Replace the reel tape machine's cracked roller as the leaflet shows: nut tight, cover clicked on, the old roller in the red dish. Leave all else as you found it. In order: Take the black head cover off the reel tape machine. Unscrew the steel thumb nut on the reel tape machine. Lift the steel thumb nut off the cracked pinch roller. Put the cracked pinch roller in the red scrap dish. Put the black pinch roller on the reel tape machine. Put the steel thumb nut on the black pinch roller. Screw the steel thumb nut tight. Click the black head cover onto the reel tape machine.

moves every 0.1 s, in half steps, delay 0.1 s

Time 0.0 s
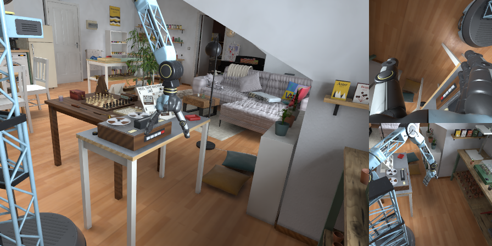C519 R488602510500600500401501514152t500408676i530590678m500590678r470590678e428437535

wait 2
R499500504
R498500513501502499500
R498498521503504497500
R498498527504504499500
R495500535504504499500e496498518
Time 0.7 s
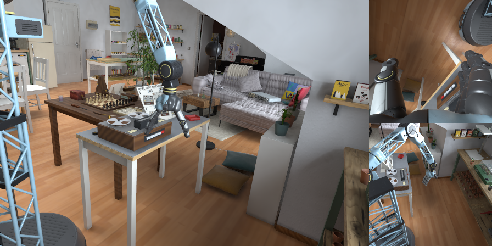C519 R488602513502600501401502516152t500408676i530590678m500590678r470590678e428436536

R495500544506506497500e493496527
R495498552506508497500e493494524
R492496555506510497500e493492521
R491498562509510497500e491492525
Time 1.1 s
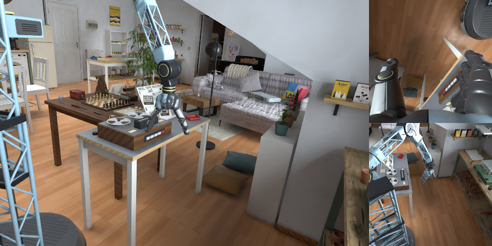C519 R487601523503600505402502521152t500408676i530590678m500590678r470590678e426435542

R489498569509510497500e490492530
R488496573509512497500e487488532
R485494576510514496500e487488532
R482494579510516496500e484484532
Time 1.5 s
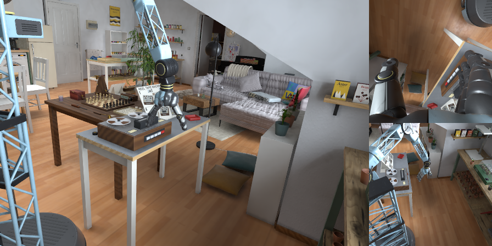C519 R484601539506599511405503530152t500408676i530590678m500590678r470590678e423432549

R478494583510516496500e483484537
R473494585509516497500e481484538
R471492587510516499500e480486539
R468492587510518499500e475482541
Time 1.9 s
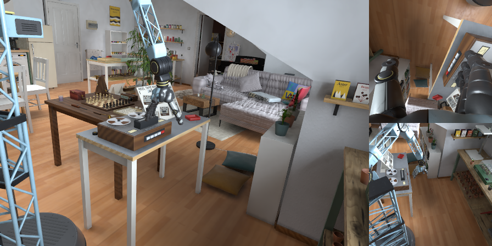C519 R479600557511598517409503542152t500408676i530590678m500590678r470590678e419429558

R465490587510520499500e474482542
R458490586508520500500e473482543
R454492584508520500500e471482542
R449492583507520502500e470482543
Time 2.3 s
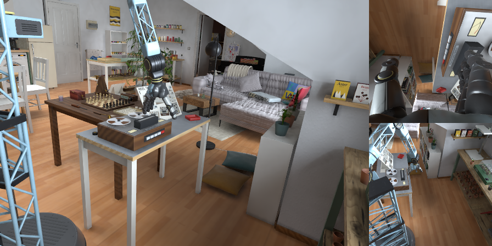C519 R471598576514597522417500556152t500408676i530590678m500590678r470590678e413425567

R445490578507522502500e467482543
R442490576506522503500e465484545
R435492571504522504500
R433492566504522504500
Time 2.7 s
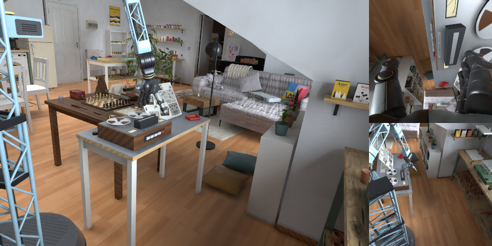C519 R459596593516596524428495569152t500408676i530590678m500590678r470590678e405421577

R429492558504522504500e461482541
R423492556503524506500e460482539
R420492553501524507500e460480536
R419494546498522507500e460482533
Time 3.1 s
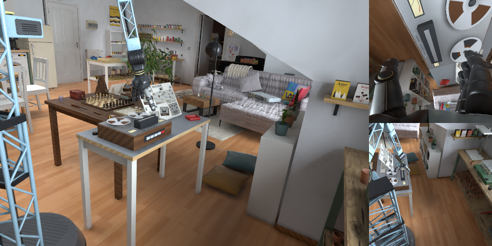C519 R442594606517596523442491581152t500408676i530590678m500590678r470590678e396417586

R417494539498520507500e460484533
R415494533498520507500e460482531
R415492530498522507500e460482528
R413494523497520508500
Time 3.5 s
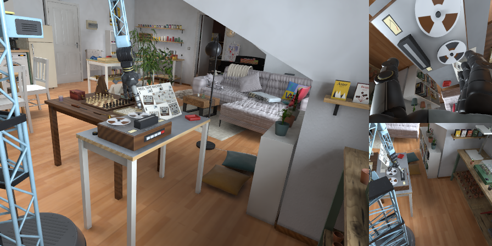C519 R424593614516597520457489589152t500408676i530590678m500590678r470590678e386413593

R412494519496518510500
R415492516496518510500
R415492510494518508500e464484518
R416494506494518508500e466486517
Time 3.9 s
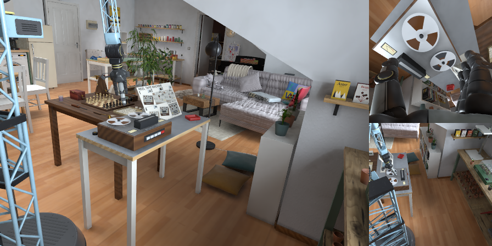C519 R405591618512598515471489595152t500408676i530590678m500590678r470590678e376409599

R419494503494516508500e466486517
R424492502494514508500e467486515
R429492499494514508500e470486512
R431494495493514507500e472488511
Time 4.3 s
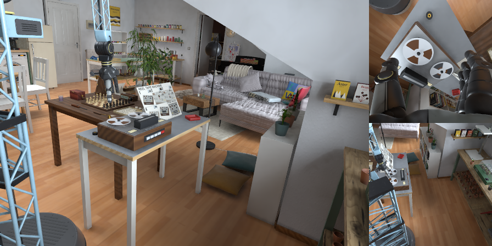C519 R387590618508599510484492598152t500408676i530590678m500590678r470590678e368406603

R435494493494512506500
R441492494494512506500
R446492494494510506500
R452494494494510506500
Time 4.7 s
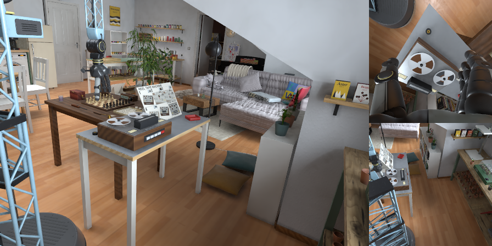C519 R373588617504600505494496600152t500408676i530590678m500590678r470590678e361404605

R456496492496508504500
R462496492496506504500
R469494494496506504500
R476496495
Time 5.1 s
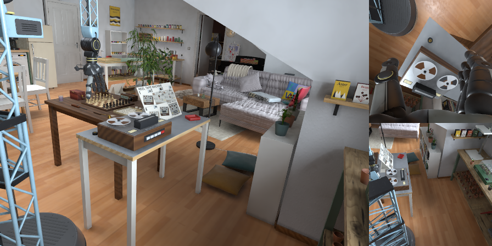C519 R364587615502600501500499600152t500408676i530590678m500590678r470590678e357403606

R482498496499504501500
R487498496
R493498498
R499500499500500503500
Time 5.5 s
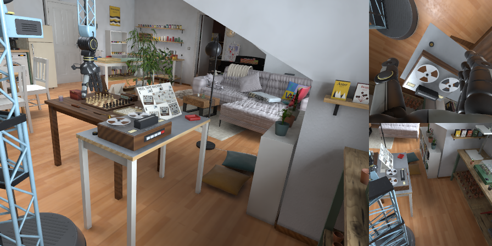C519 R361587614501600500503500600152t500408676i530590678m500590678r470590678e355402607

R500500500
R503500500500500500500
hold
hold
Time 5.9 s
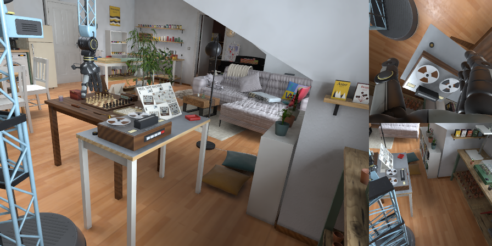C519 R361587614500600500503500600152t500408676i530590678m500590678r470590678e356402606

R500498500
hold
Re499500493
hold
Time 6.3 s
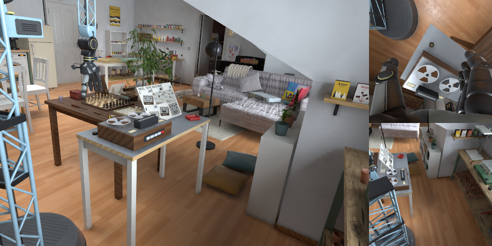C519 R361586614500600500503500600152t500408676i530590678m500590678r470590678e356402606

Re496500490
Re494500489
Re496502487
Re495500486
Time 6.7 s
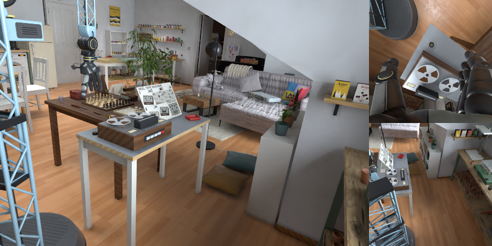C519 R361586614500600500503500600152t500408676i530590678m500590678r470590678e355402604

Re493500484
Re492502483
Re490502481
Re489502480
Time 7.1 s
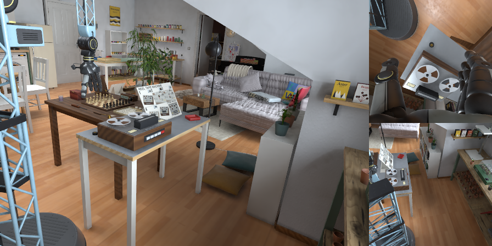C519 R361586614500600500503500600152t500408676i530590678m500590678r470590678e354403600

Re490502479
R500498500e489504477
Re488504476
Re488506473
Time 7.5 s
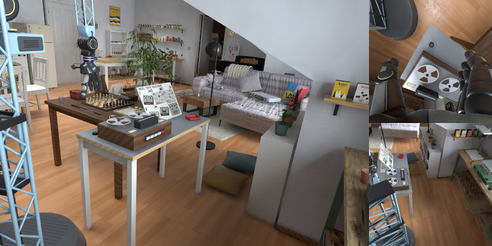C519 R361586614500600500503500600152t500408676i530590678m500590678r470590678e351403595

Re486506472
Re486508472
Re486508472
Re486508472
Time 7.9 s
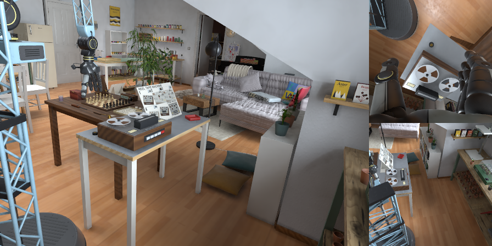C519 R361586614500600500503500600152t500408676i530590678m500590678r470590678e348405589

R500500500e486510472
Re486510472
Re486512472
Re486512472
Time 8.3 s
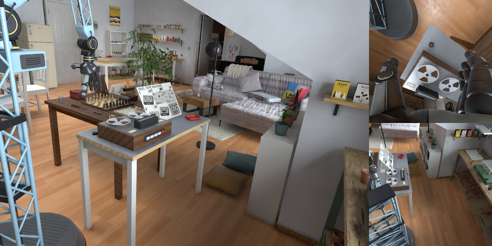C519 R361586614500600500503500600152t500408676i530590678m500590678r470590678e345407582

Re485512470
Re485514470
Re485514470
Re485516470
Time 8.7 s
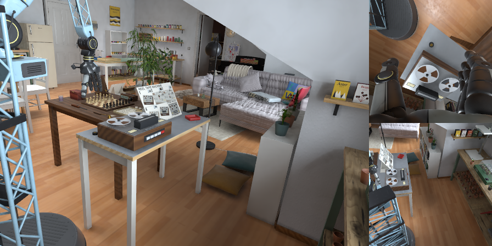C519 R361586614500600500503500600152t500408676i530590678m500590678r470590678e342410575

Re485516470
Re485518470
R500502500e485518470
Re486520469
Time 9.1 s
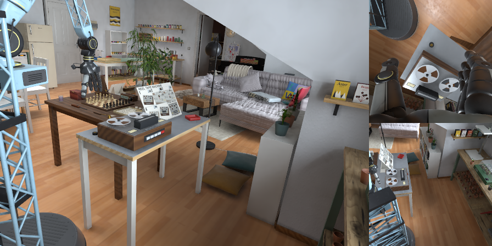C519 R361586614500600500503500600152t500408676i530590678m500590678r470590678e339413568

Re485520467
Re483520469
Re483522469
Re483524469
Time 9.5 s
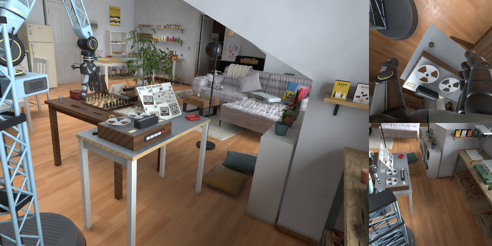C519 R361586614500600500503500600152t500408676i530590678m500590678r470590678e335417561

Re485522470
Re488520476
Re490518481
Re493516484
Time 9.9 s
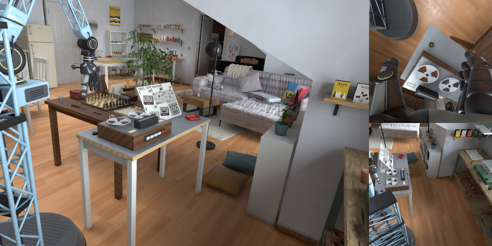C519 R361586614500600500503500600152t500408676i530590678m500590678r470590678e332422555

R500502500e495514486
Re494512489
Re494510491
hold
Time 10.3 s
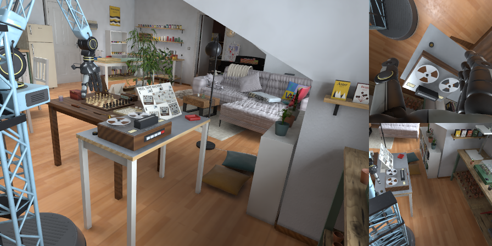C519 R361586614500600500503500600152t500408676i530590678m500590678r470590678e331424552

Re499506496
hold
hold
hold
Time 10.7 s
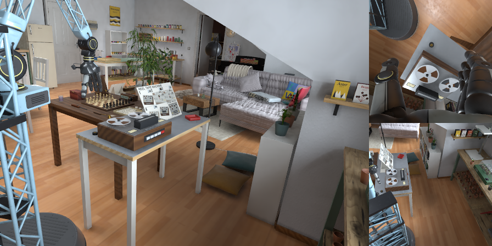C519 R361586614500600500503500600152t500408676i530590678m500590678r470590678e330425551

hold
B500500499
B500500496
B500500492
B500500487
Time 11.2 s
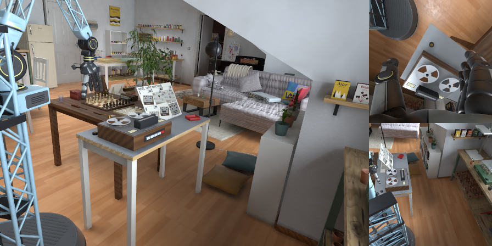C519 R361586613500600500503500600152t500408676i530590678m500590678r470590678e331425551

B500500483
B500500479
B500500475
B500500471
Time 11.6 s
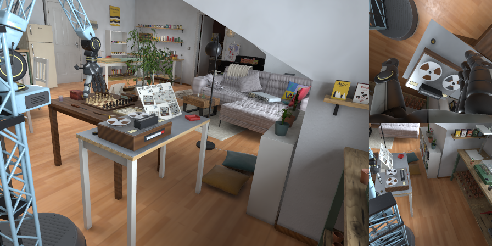C519 R367586611500600500508500600152t500408676i530590678m500590678r470590678e333425550

B500500466
B500500462
R501500499 B500500459
B500500456
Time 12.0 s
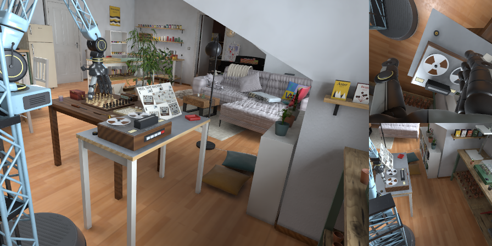C519 R380586603500600500520500598152t500408676i530590678m500590678r470590678e341425546

B500500452
B500500448
B500500445
B500500442
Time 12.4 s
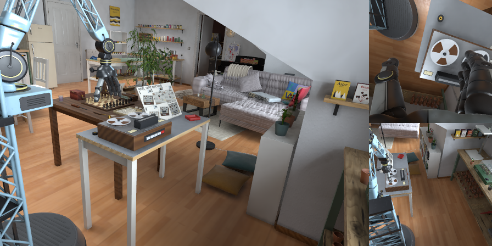C519 R396586591500600500534500594152t500408676i530590678m500590678r470590678e348425540

B500500439
R501500499 B500500436
B500500433
B500500431
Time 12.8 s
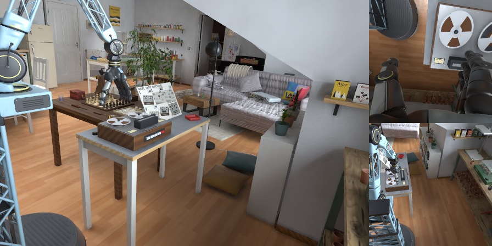C519 R412586572500600500551500586152t500408676i530590678m500590678r470590678e357425532

B500500429
B500500427
B500500424
B500500423
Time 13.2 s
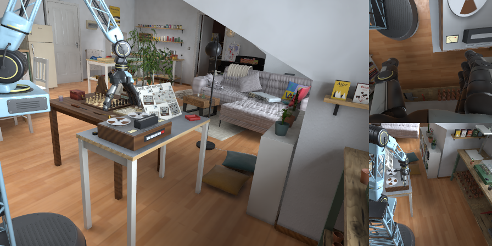C519 R427586547500600500569500573152t500408676i530590678m500590678r470590678e364425520

B500500422
R500500500 B500500421
B500500419
B500500418
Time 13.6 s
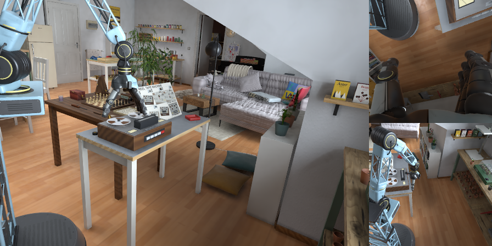C519 R436586517500600500584500554152t500408676i530590678m500590678r470590678e368425505

B500500418
B500500418
B500500418
B500500418
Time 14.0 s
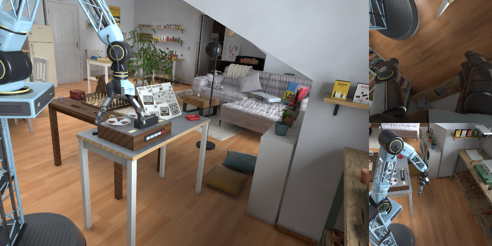C519 R438586484500600500595500531152t500408676i530590678m500590678r470590678e369425490

B500500419
B500500419
B500500420
B500500421
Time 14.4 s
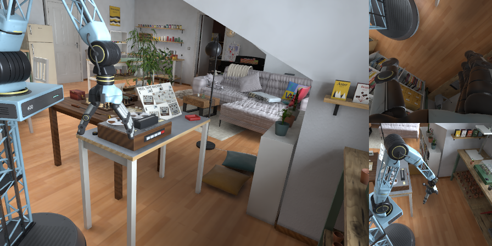C519 R431586453500600500600500507152t500408676i530590678m500590678r470590678e366425475

B500500422
B500500423
B500500425
B500500428
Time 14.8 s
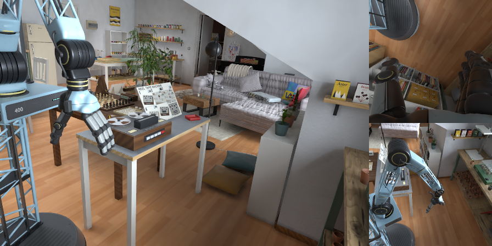C519 R418586425500600500599500483152t500408676i530590678m500590678r470590678e360425462

B500500430
B500500432
B500500434
B500500437
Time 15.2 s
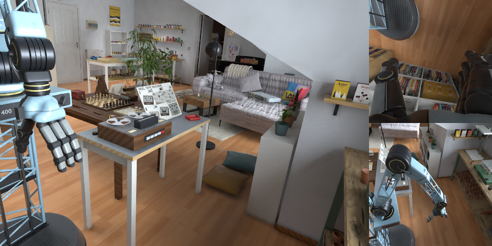C519 R403586405500600500594500465152t500408676i530590678m500590678r470590678e354425454

B500500440
B500500443
B500500446
B500500449
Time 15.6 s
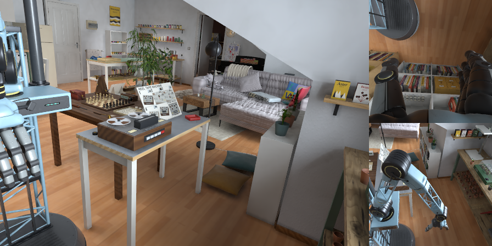C519 R382586388500600500585500447152t500408676i530590678m500590678r470590678e343425445

R501500501 B500500452
B500500456
B500500460
B500500464
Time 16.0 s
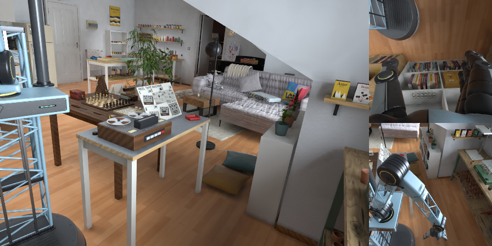C519 R368587379500600500577500436152t500408676i530590678m500590678r470590678e338425441

B500500468
B500500472
B500500476
B500500481
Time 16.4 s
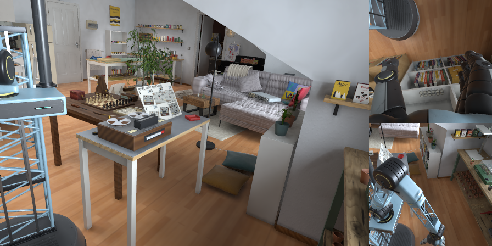C519 R355587373500600500570500428152t500408676i530590678m500590678r470590678e331425438

B500500485
R503500500 B500500489
B500500493
hold
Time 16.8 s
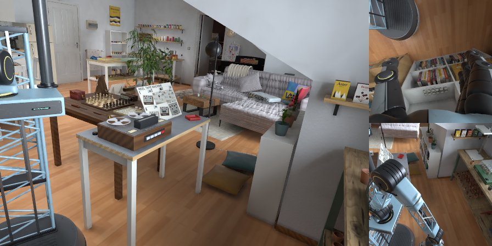C519 R351587371500600500567500426152t500408676i530590678m500590678r470590678e330425437

B502500501
B506500505
B510500510
B514500514
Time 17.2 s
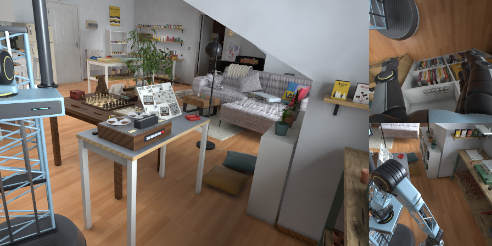C519 R352586370500600500567500426152t500408676i530590678m500590678r470590678e332425435

B518500518
R500500500 B522500522
B526501525
R501500501 B530501529
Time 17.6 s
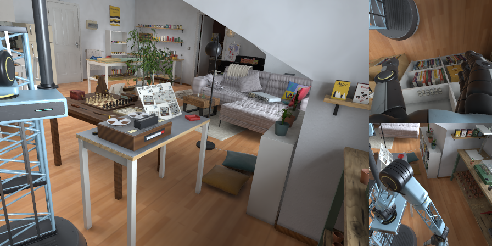C519 R364587366500600500571500430152t500408676i530590678m500590678r470590678e341425429

B533501531
B537501534
B541501538
B544502542
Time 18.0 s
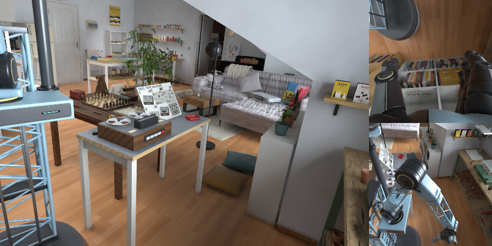C519 R386586361500600500578500437152t500408676i530590678m500590678r470590678e357425421

R503500500 B547502546
B551502547
B554503550
B556503554
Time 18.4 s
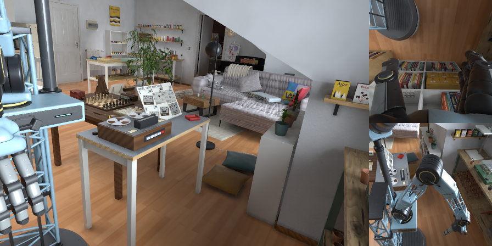C519 R418586356500600500586500449152t500408676i530590678m500590678r470590678e382425412

B559503554
B562503557
B564504560
B566504562
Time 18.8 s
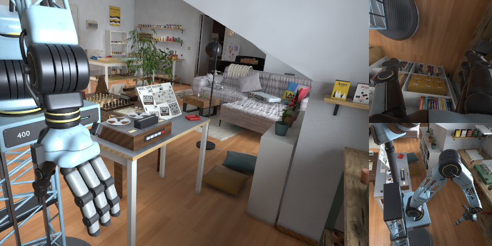C519 R457587357500600500594500465152t500408676i530590678m500590678r470590678e412425406

B567504563
B569504565
B571505566
R501500501 B572505568
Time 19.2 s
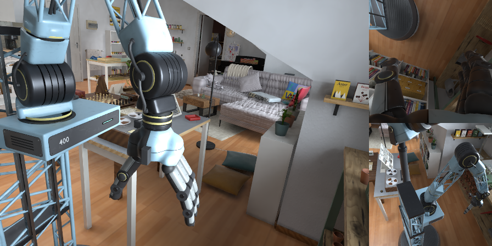C519 R501586367500600500599500484152t500408676i530590678m500590678r470590678e448425406

B573505568
B574505568
B575505569
B575505570
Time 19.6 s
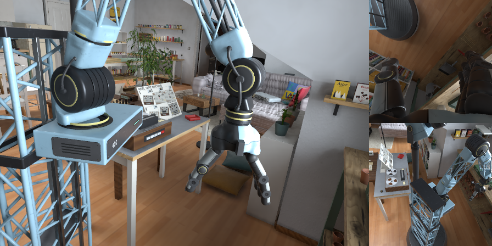C519 R545586387500600500600500505152t500408676i530590678m500590678r470590678e485425413

B575505570
B575506570
B575506570
B574505568
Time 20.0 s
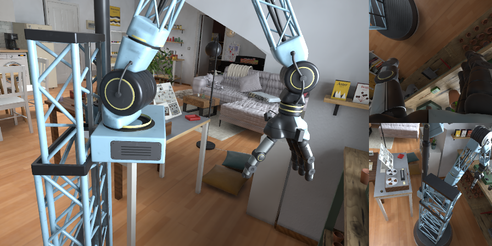C519 R584587417500600500596500528152t500408676i530590678m500590678r470590678e520425429

B574505567
B573505568
B571505566
B570505565
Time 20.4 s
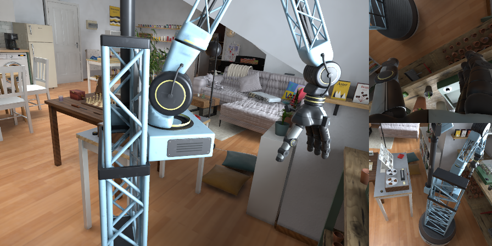C519 R616587453500600500588500547152t500408676i530590678m500590678r470590678e550425451

B568505563
B566504560
B565504557
B563504556
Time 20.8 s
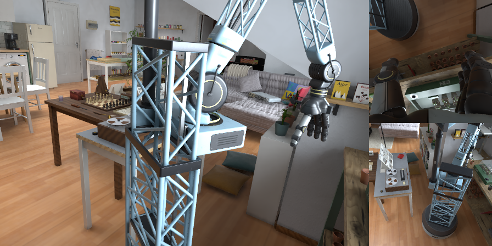C519 R637587492500600500577500563152t500408676i530590678m500590678r470590678e573425477

B560504554
B557503551
B554503547
B551503545
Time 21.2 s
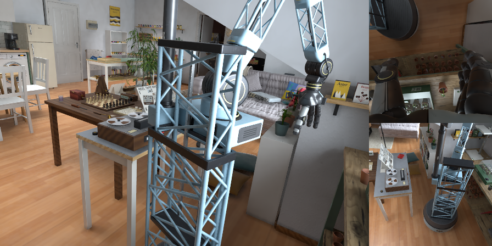C519 R650586529500600500565500576152t500408676i530590678m500590678r470590678e589425503

B548502542
B545502538
R500500497 B542502536
B539501533
